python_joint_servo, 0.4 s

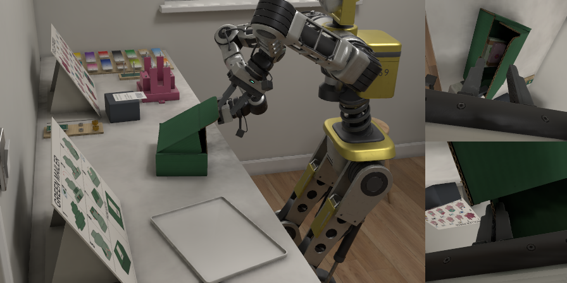R joints 79 27 -128 124 -11 -103 128, 449 -118 97, 96 -7 -26, 10 99 7, 2. L joints 123 18 -115 136 69 -73 36, 362 46 199, 58 -2 -81, 81 8 58, 34. Torso joints 408. Base. Camera 553 1552 792, -9 -90 -42, -100 9 1
right.servo_j([1.376, 0.473, -2.235, 2.156, -0.188, -1.790, 2.237])
right.gripper.move(0.002)
left.servo_j([2.155, 0.306, -2.006, 2.370, 1.207, -1.271, 0.636])
left.gripper.move(0.034)
torso.move(0.408)
base.move(0.000, 0.000, 0.000)

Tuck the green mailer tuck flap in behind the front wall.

right.servo_j([1.375, 0.473, -2.235, 2.154, -0.190, -1.788, 2.240])
right.gripper.move(0.000)
left.servo_j([2.143, 0.207, -1.998, 2.313, 1.202, -1.272, 0.567])
left.gripper.move(0.035)
